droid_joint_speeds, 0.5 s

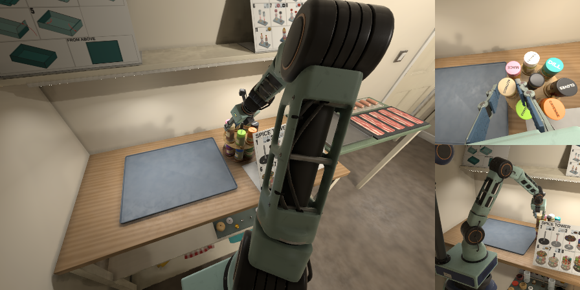R joints 39 24 14 107 36 26 -67, 596 -188 1093, 56 10 -82, 17 -99 0, 42. Torso joints 435. Base. Head -20 43. Camera -2 106 1577, 69 -25 -68, -35 -94 0

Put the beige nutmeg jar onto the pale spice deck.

[0.06, 0.04, 0.07, 0.06, 0.07, -0.12, -0.12, 0.76, 0.000, 0.000, 0.000, 0.000, 0.00, 0.00]
